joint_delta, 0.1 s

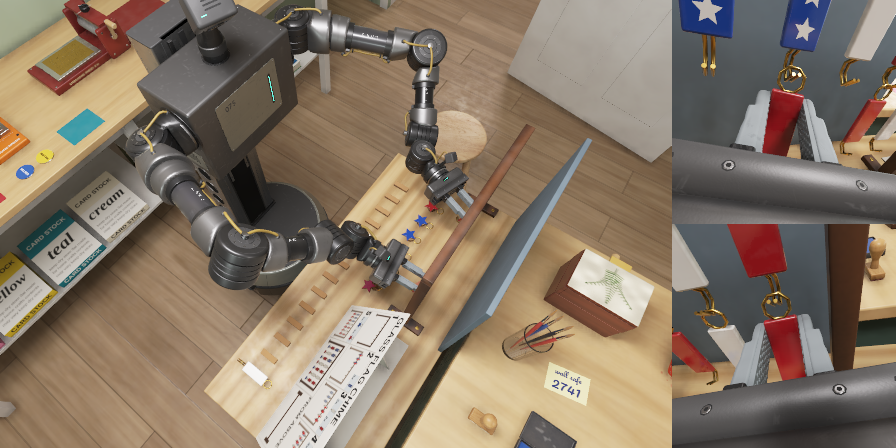R joints 101 17 -129 96 -10 -61 -45, 744 -100 197, 97 12 -23, 13 -99 0, 27. L joints 86 32 -122 95 34 -43 -94, 743 142 199, 94 -33 -6, -33 -94 1, 27. Torso joints 673. Base. Camera 767 -461 1143, -28 35 -90, 80 59 -2

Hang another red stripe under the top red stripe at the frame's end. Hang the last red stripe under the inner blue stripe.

R496474420481645467450515 L462478487453604527448515 B500500500
